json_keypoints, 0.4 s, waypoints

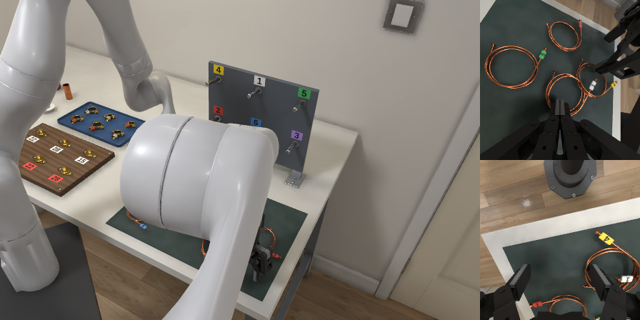R 460 103 21, 1 -2 -100, -37 93 -2, 85. L 445 265 32, 19 -53 -83, -65 -70 30, 0. Camera 205 -308 687, 39 68 -62, 88 -47 5
{"right": {"points": [459.1, 105.1, 140.5, 479.9, 54.1, 21.6, 440.8, 151.8, 19.4]}, "left": {"points": [421.5, 328.4, 131.2, 438.3, 257.9, 35.1, 451.2, 272.0, 29.1]}}

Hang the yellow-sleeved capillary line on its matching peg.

{"right": {"points": [447.6, 115.2, 167.7, 457.1, 81.4, 48.4, 443.5, 145.3, 47.1]}, "left": {"points": [421.8, 313.0, 161.1, 435.6, 244.2, 61.6, 463.7, 274.4, 53.5]}}
